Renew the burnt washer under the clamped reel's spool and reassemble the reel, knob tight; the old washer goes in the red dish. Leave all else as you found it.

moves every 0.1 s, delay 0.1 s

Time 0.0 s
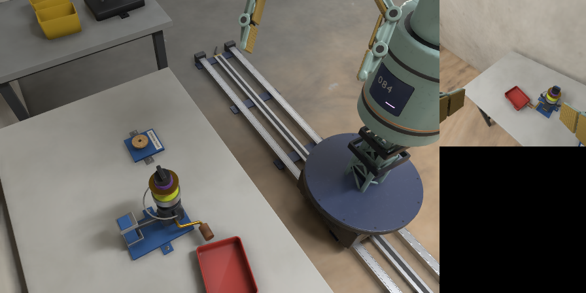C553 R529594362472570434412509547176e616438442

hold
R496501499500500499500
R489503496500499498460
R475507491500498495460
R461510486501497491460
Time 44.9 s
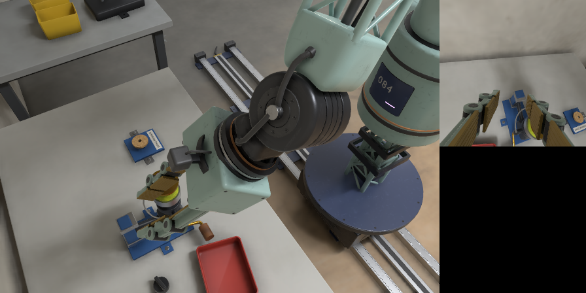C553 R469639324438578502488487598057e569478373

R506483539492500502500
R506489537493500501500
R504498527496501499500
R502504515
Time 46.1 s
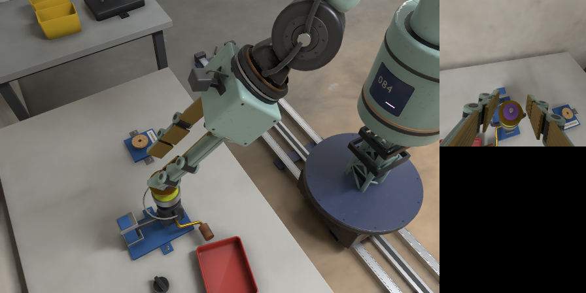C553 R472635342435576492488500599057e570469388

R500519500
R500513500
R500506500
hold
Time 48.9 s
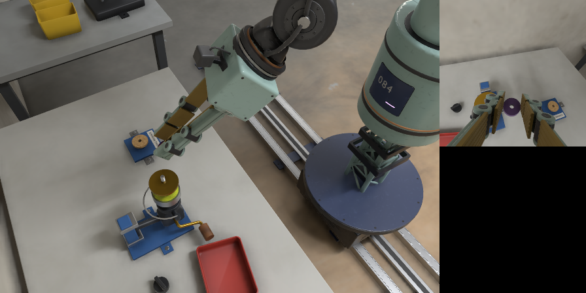C553 R473640362435576493491501600034e564469395

R502551527501505500500
R501554521501505500500
R502556516501504500500
R502555512501503500500
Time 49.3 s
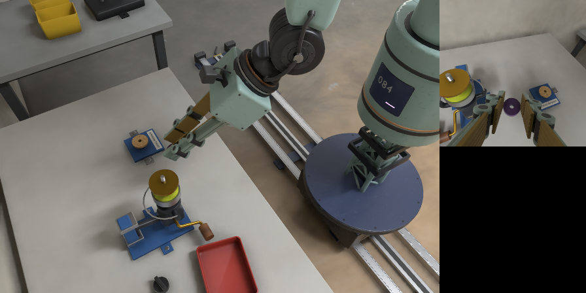C553 R474658371435576497496501600034e552479390

R501551507501503500500
R500545504
R501534501500502500500
R501524500
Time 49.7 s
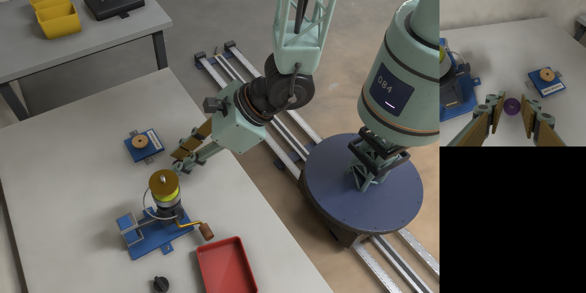C553 R474682375434575500500500600034e536501379

R501514500
R500507500500500499522
hold
hold
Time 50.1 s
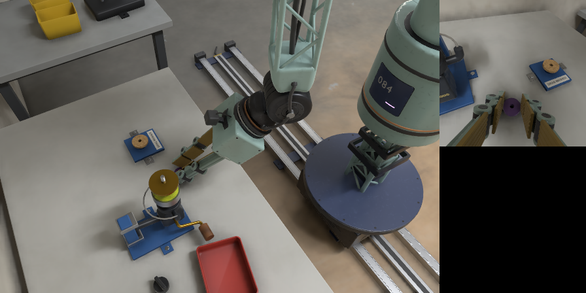C553 R474687375434575501501500600034e534505377

hold
hold
hold
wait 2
R500494500
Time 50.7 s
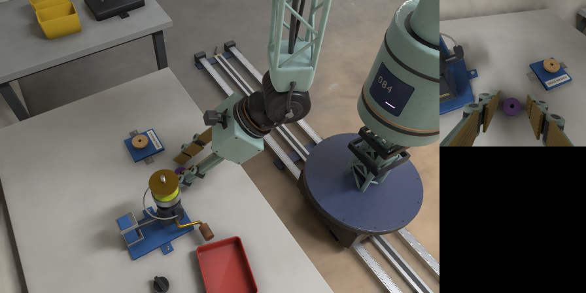C553 R474687375435576500501501600056e534505378

R500485500500499500500
R500470499
R500458498500498500522
R500450496500498500500
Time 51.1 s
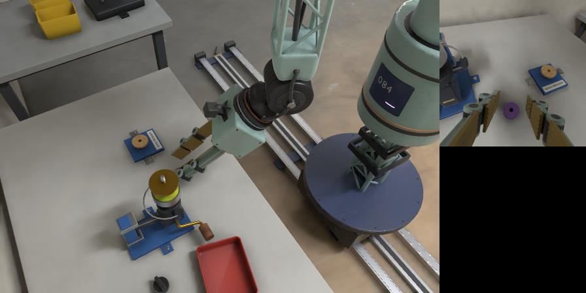C553 R474679374435576500500501600056e537499380

R499447495500497500500
R498446491500497499500
R499446488500497499500
R499448482500497500500
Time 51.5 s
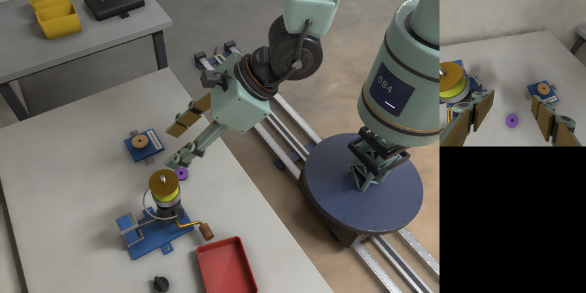C553 R474654371435576497495501600078e555476392

R497450477500497500500
R497454471500497500500
R497460465500497500500
R496471458500497500500
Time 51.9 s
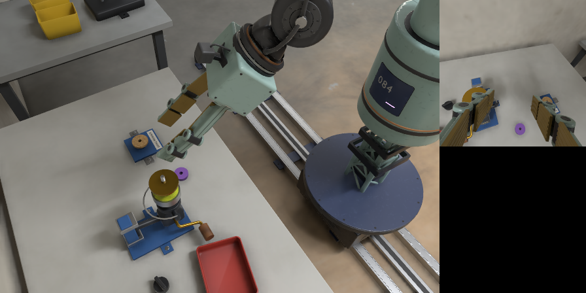C553 R473635360436576494491500600078e570465397

R496483455500497500500
R496500461
R497513471499498501500
R498519484
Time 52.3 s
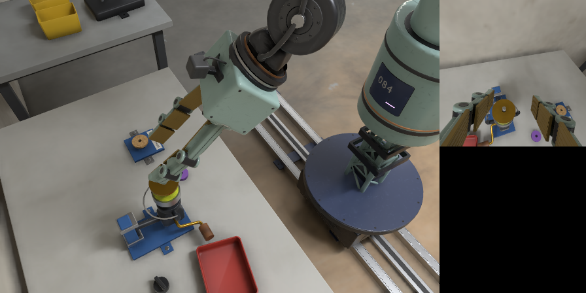C553 R472632345437577493489500599078e572465392

R499517495
R500509500
hold
hold
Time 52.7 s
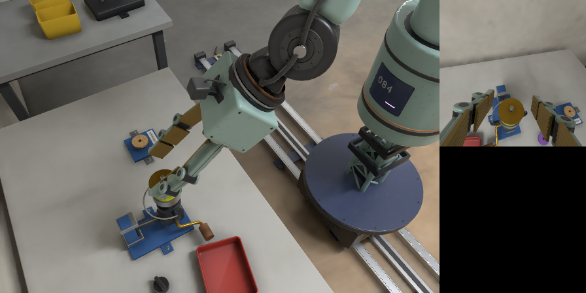C553 R471638342436576492488500599078e569470387

hold
hold
R500506501
R500514501
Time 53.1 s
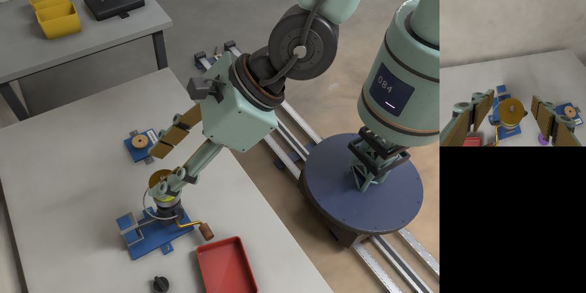C553 R471638342436576492488501599078e569470387

R500524500
R500529499
R500528500
R500522500
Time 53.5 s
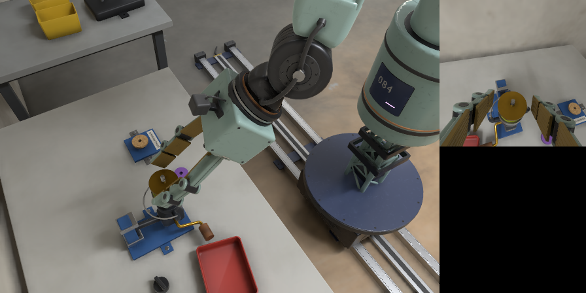C553 R471648342436576492488501599078e564475383

R500512500
R500506500
R500503500
hold
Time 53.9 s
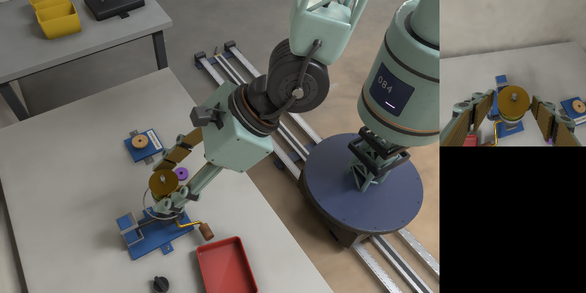C553 R471653343436576492488501599078e560479380

hold
R500499500500500500460
R500499500500500500460
R500500500500500500460
R500500500500500500460
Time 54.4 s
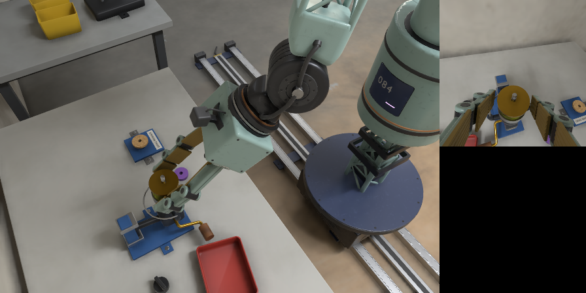C553 R471653342436576492488501599068e560479380

R500501500500500500460
R500501500500500500490
R500500500500500500490
R500494500500500500490
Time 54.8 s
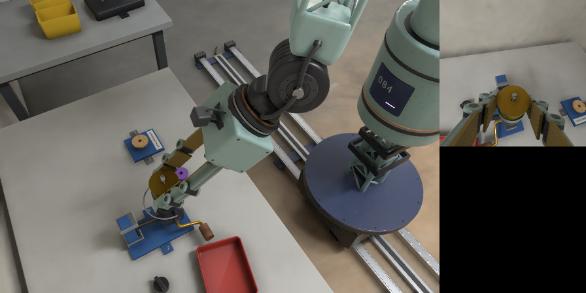C553 R471653342436576492488501599056e560479380

R500487500
R500477500
R500469500
R500465501
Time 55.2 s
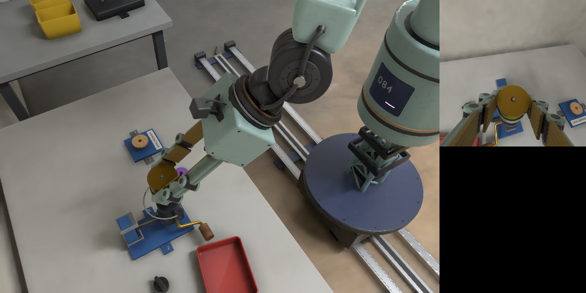C553 R471646342436576492488500599056e563476382

R500466500
R499474500
R500481500
R500490500
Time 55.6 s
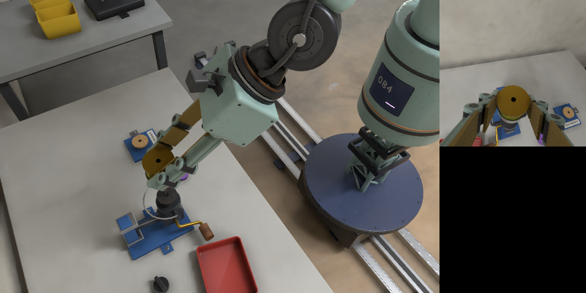C553 R472634343436576492488501599056e570468389

hold
hold
hold
R503495502
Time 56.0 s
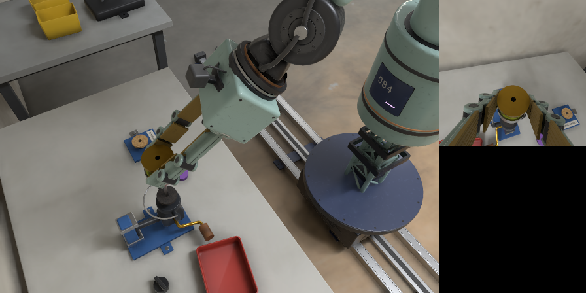C553 R471632342436576492488501599056e572467390

R507490503500499500500
R519493508
R529504513501498499500
R535519516500498500500
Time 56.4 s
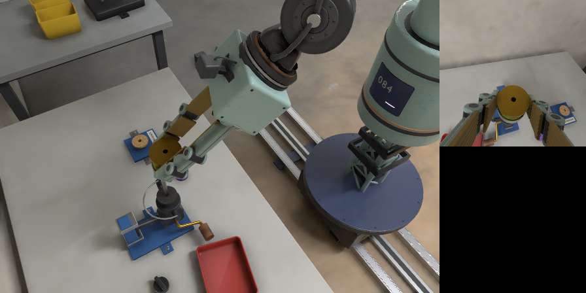C553 R477630345436576491487501599056e575464392

R537532517500498500500
R534543515501498499500
R529548512501497499500
R523552510501497498500
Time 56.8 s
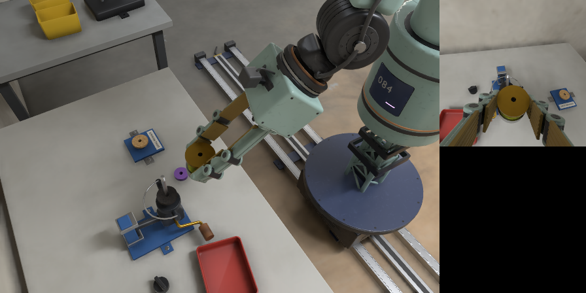C553 R491643351436576488483501598056e574466388

R518555508500497499500
R513555506501497499500
R510555504500497499500
R506552503500498499500
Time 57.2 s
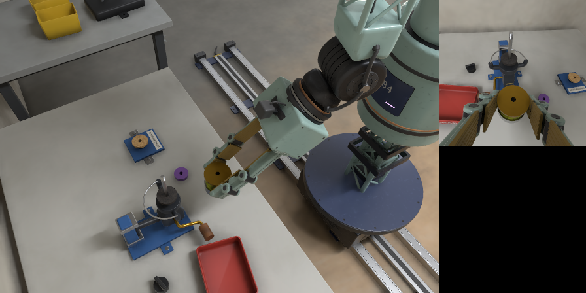C553 R498666354436576486478500598056e561481375

R504545502500498499500
R502533501
R500522500
R500513500
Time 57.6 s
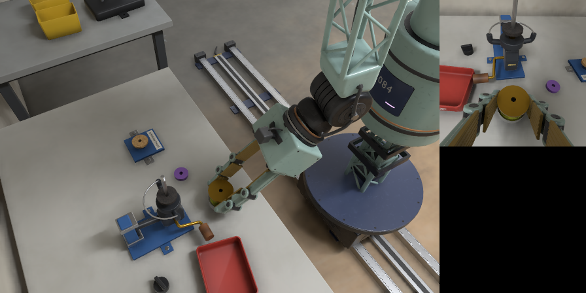C553 R499683354437576484476500597056e549499365

R500508501500500500522
hold
hold
R500501500
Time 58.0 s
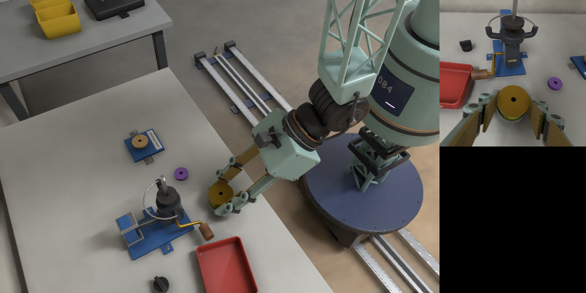C553 R499685354437576484476500597066e547503363

hold
hold
hold
hold
R500493500
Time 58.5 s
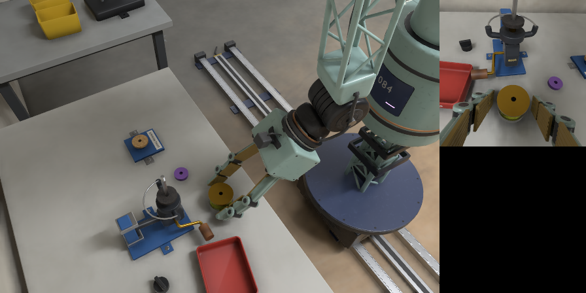C553 R499685354437576484476500597078e547503363

R499485500
R497472499500501500500
R493463497500501500480
R487455494500502500500
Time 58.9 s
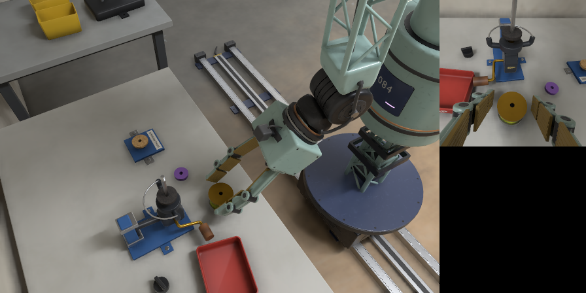C553 R498678354437576485477500597078e550497366

R480453492500503500500
R476453489500504500500
R475453489500504501500
R474454488500503501500
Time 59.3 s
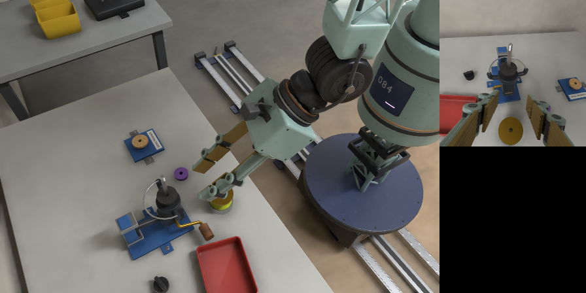C553 R490658351436576487481501598058e561480377

R472456488500503501500
R471458487500503501500
R472461487500503502500
R475472489
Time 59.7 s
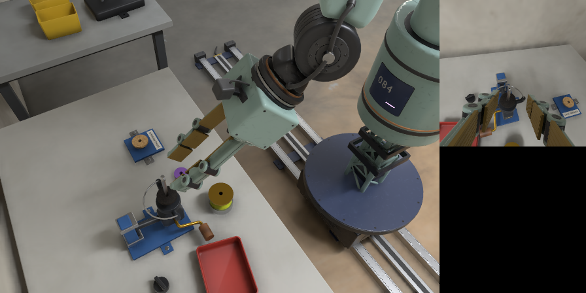C553 R479640346436576490485500599058e569470386

R481486491500502502500
R488504495
R495517497
R498521500
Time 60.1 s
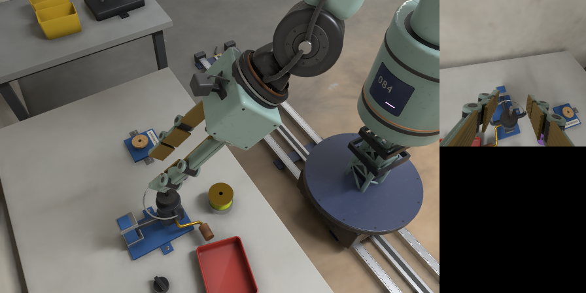C553 R472638342435575492488500599058e569470386

R499518500
R501510501
hold
hold
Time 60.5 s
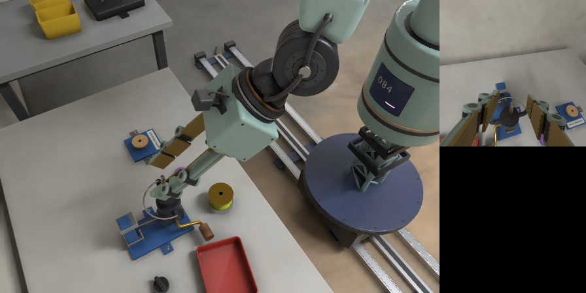C553 R472643343434575492488500599058e566473383

hold
R499506500
R500512500
R500522499
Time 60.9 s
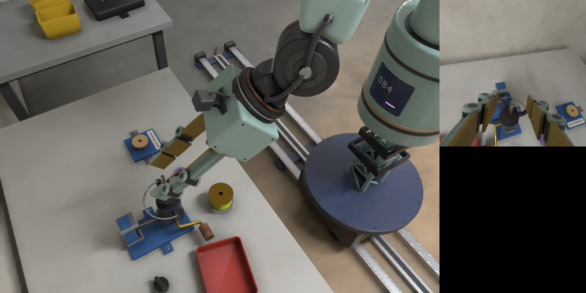C553 R472645343434575492488500599058e564475382

R500528499
R500526500
R500519501
R501510501
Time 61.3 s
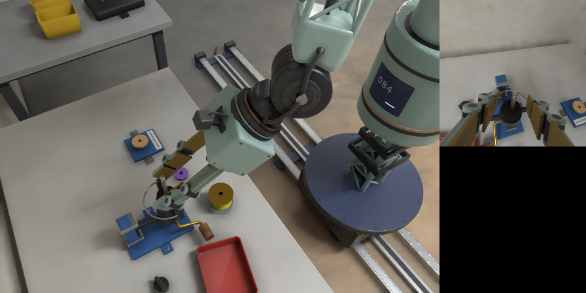C553 R471654342434575492488500599058e560480378

R500507500
hold
hold
hold
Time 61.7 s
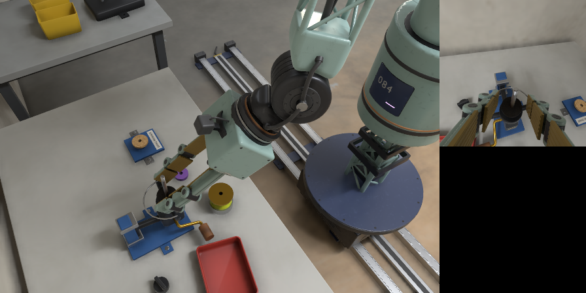C553 R472657343434575492488500599058e558483377

R500500500500500499460
R500500500500500500460
R500500500500500500460
R500500500500500500460
R500500500500500500490
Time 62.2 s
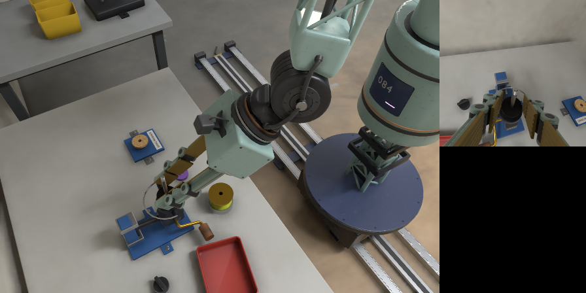C553 R472657343434575492488500599041e558483377

R500500500500500500490
R500496500500500500490
R500490500
R501480500
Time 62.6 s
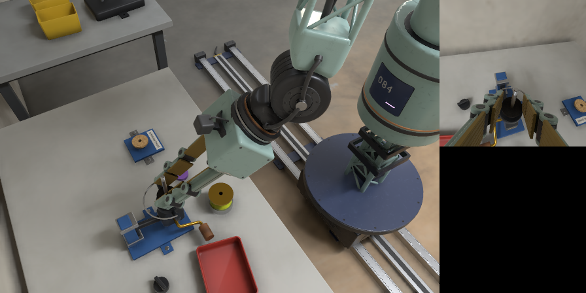C553 R471656342434575492488500599040e558482377

R500471500
R500465500
R500464500
R500468500
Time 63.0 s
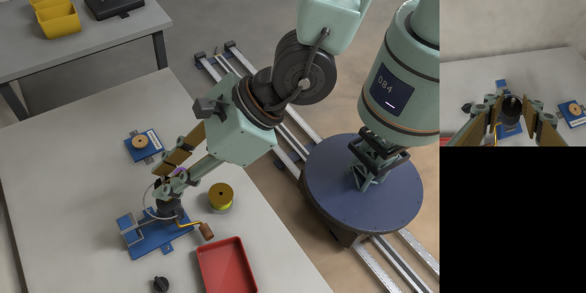C553 R472645343434575492488500599040e564475382

R499475500
R499485500
R499494500
hold
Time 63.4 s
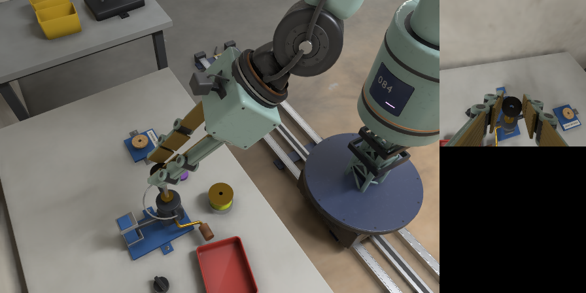C553 R472635343435575492488500599039e570468388

hold
hold
R503495497
R507492493500499500500
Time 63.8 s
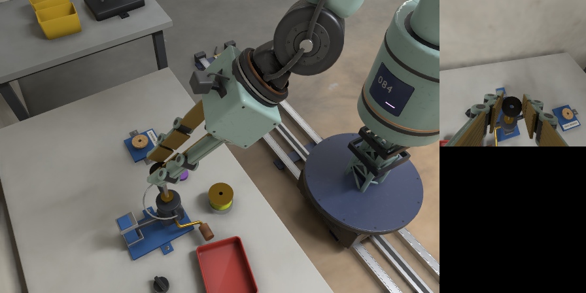C553 R472635343434575492488500599039e570468388

R517497483500498500500
R525507473500496500500
R531519466500495500500
R534526465500494500500
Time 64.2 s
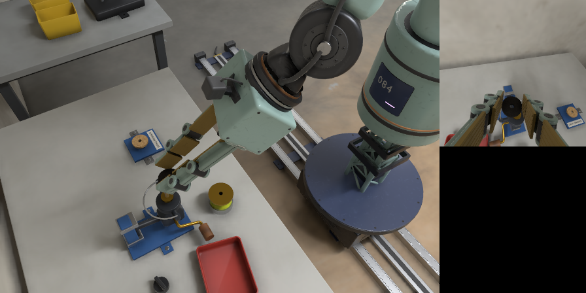C553 R478634336435575490485500599039e574467385

R533534466499493500500
R531538468499493499500
R528542471499492499500
R524545474500493499500
